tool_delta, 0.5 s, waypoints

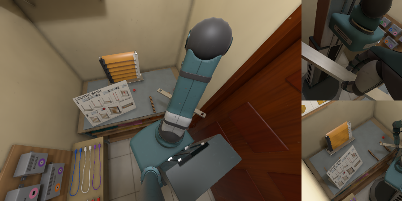R 201 596 348, 18 97 -15, -60 -2 -80, 24, tips 15 27 124, 24 67 125, 7 67 125. Base. Camera 1695, 0 86 51, 100 0 0

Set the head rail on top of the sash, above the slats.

R501500500500500500485t503523493i498488497m499488496 B578491366
